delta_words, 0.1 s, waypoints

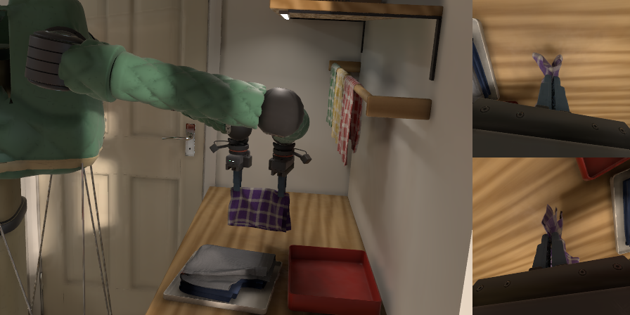R 177 545 1787, 2 100 4, -36 4 -93, 4. L 29 546 1834, 2 100 3, 36 -4 93, 2. Base. Camera 1529, 1 23 97, 100 -5 0

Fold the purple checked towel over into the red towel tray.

R right 7 up 6 near 30 cw 5 open 2 L right 13 up 6 near 13 tipaway 1 cw 5 open 2 B500501500
